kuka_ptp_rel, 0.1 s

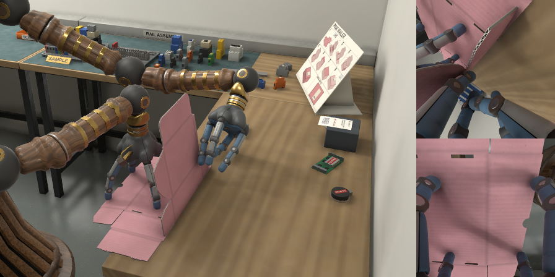R joints 25 66 -86 99 64 -96 -63, 656 -3 863, 5 0 -100, -69 73 -4, 195, tips 0 -110 178, 110 0 179, 0 110 179, -111 0 178. L joints 14 58 -26 47 71 -101 -85, 850 86 938, -13 -73 -67, 13 66 -74, 0, tips 0 -27 159, 33 -7 189, -1 -33 188, -32 -4 190. Torso joints 314. Base. Camera 1182 -1114 1707, -25 84 -49, 96 30 2

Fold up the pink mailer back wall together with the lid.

R: PTP_REL {A1 0.20, A2 -0.12, A3 -0.28, A4 0.59, A5 -0.77, A6 0.06, A7 0.81}
R: GRIP(185.9)
L: PTP_REL {A1 -0.10, A2 -0.78, A3 -0.38, A4 1.01, A5 0.04, A6 -1.09, A7 -0.57}
L: SET_thumb({thumb_x 0.0, thumb_y -1.1, thumb_z -1.1})
L: SET_middle({middle_x -0.1, middle_y -2.0, middle_z -0.4})
